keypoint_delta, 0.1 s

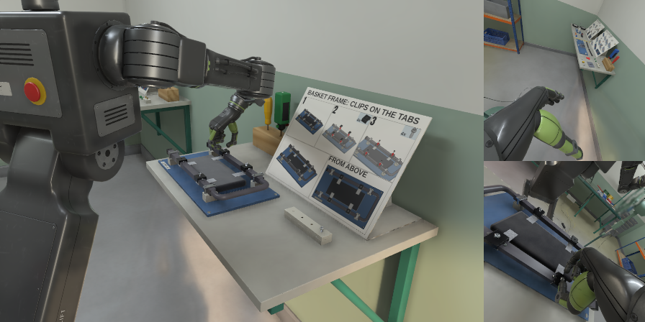R -62 409 1119, 0 100 0, -87 0 -49, 8, tips 18 31 106, 18 64 108, 6 44 74, -10 40 66, -21 39 59. L -707 99 1177, 68 65 36, 64 -27 -72, 96, tips 15 12 123, 21 -106 124, 4 -106 125, -13 -107 122, -28 -104 102. Base. Camera 467, 0 37 93, 100 0 0

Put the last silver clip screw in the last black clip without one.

R505478485507499509499500505t500499500i500501500m500500500r500500500l500500500 L500500500500500500500500500 B500500500
